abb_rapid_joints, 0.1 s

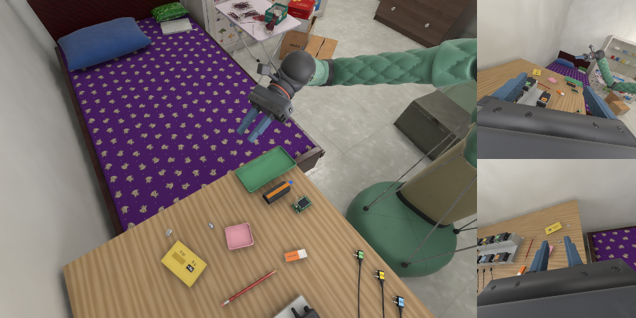R joints 5 57 19 123 -125 62 23, 720 -556 239, 90 11 -41, 6 -99 -14, 30. L joints 45 22 -17 96 -76 71 -38, 849 89 290, 11 -99 -7, -99 -11 8, 110. Torso joints 558. Camera 970 -282 706, -34 -41 -85, -77 64 -1
T_ROB_R: MoveAbsJ [5.1,56.9,18.5,122.9,-125.2,61.9,23.0], vmax, fine, tool0;
T_ROB_R: g_MoveTo 29.9;
T_ROB_L: MoveAbsJ [45.4,22.5,-17.0,96.2,-75.9,70.5,-38.4], vmax, fine, tool0;
T_ROB_L: g_MoveTo 110.0;
Set_torso [557.6];

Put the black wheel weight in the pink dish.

T_ROB_R: MoveAbsJ [14.3,59.0,6.7,118.1,-125.0,62.2,22.2], vmax, fine, tool0;
